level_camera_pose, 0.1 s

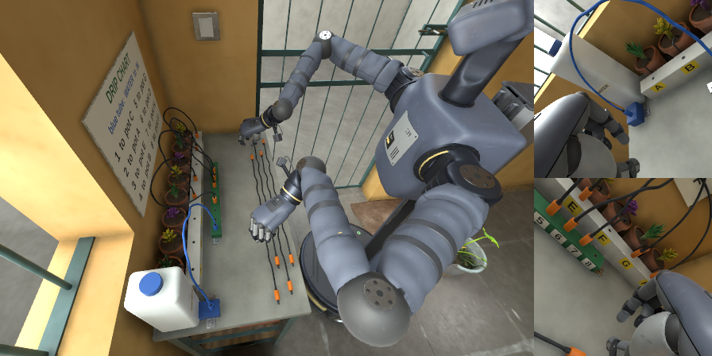R -40 648 750, -10 96 25, -99 -8 -8, 9, tips 15 30 124, 15 63 125, 6 44 74, -10 40 66, -21 39 59. L 24 588 305, -3 96 -27, 89 15 44, 9, tips 15 -30 125, 15 -64 125, 6 -43 74, -10 -40 66, -22 -39 60. Base. Camera 751, 4 75 66, 100 -6 0
R490662438490596525401492492009t500500500i500500500m500500500r500500500l500500500 L506647326497596473589515544009t500500500i500500500m500500500r500500500l500500500 B500500500

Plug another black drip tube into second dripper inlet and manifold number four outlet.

R492667438489592538401493488009t500501500i499500500 L511652317503592461592513537009i500499500l500500499
